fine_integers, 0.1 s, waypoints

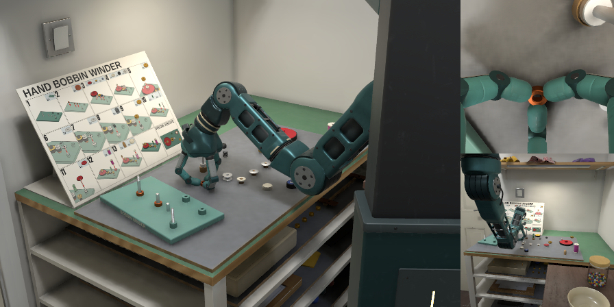R 332 418 6, 0 0 -100, 1 -100 0, 13, tips 0 -15 136, 13 8 136, -13 7 136. Base. Camera -954 266 664, 91 6 -40, 6 -100 -2
33161,41779,637,31374,208,-52,1349,0,-1481,13571,1338,772,13589,-1289,744,13584,0,0,0

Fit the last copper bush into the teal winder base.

30052,43604,5637,31369,360,27,0,0,-1288,13458,1034,570,13375,-991,545,13370,-3,0,-2
